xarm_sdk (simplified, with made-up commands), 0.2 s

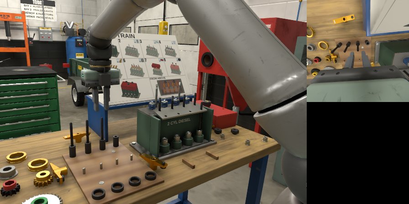R 630 104 153, 0 0 -100, 0 -100 0, 23. Base. Camera -55 367 366, 80 -54 -26, -55 -83 4
arm.set_servo_cartesian([629.9, 104.3, 153.2, 179.8, 0.1, -0.1])
arm.set_gripper_position(176)
base.move(0.0, 0.0, 0.0)

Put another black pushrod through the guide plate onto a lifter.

arm.set_servo_cartesian([629.9, 103.3, 141.8, 179.9, 0.1, -0.1])
base.move(0.0, -0.1, 0.0)
